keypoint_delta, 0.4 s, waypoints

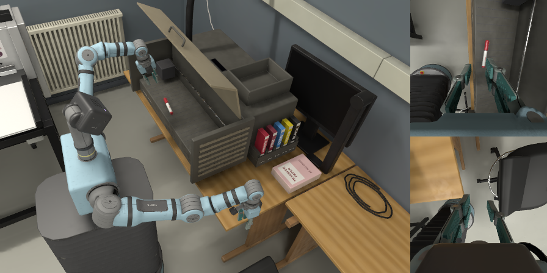R 233 1245 692, 0 100 0, 38 0 -92, 36. L -221 1065 1388, 14 96 24, 84 -25 48, 30. Camera 2112, 4 73 68, 100 -5 0

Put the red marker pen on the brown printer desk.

R500500499 L567634519507508464509502479
